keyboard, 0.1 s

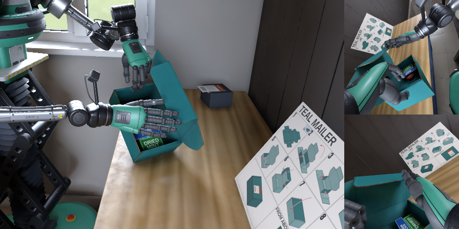R -43 396 855, 47 28 84, 88 -3 -48, 30, tips 55 104 74, 27 144 97, 5 153 102, -18 146 97, -40 123 85. L -114 355 970, -9 97 20, -59 -22 78, 37, tips 15 -21 124, 24 -73 125, 6 -73 125, -10 -40 66, -21 -39 59. Base. Camera 1419, 2 43 90, 100 -5 0

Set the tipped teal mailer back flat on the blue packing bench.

R> x1 L> a2 f6 w4
